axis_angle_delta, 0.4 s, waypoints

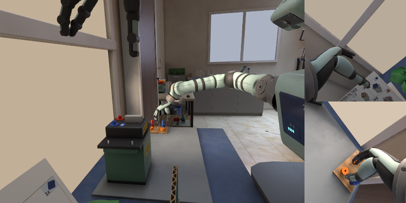R 529 -490 78, 0 0 -100, 99 16 0, 40, tips 12 13 104, 20 65 105, 5 66 105. L 537 238 445, 34 0 -94, -94 0 -34, 81, tips 13 10 103, 18 -89 104, 3 -90 105. Base. Camera 426 501 413, 15 -96 -22, -99 -15 -4

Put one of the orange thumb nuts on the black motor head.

right position: 0.0 0.0 -4.5; gripper: 4.0; thumb: 0.0 0.0 0.0; middle: 0.0 0.0 -0.1
left position: 0.0 0.0 0.0
base: 0.0 0.0 0.0
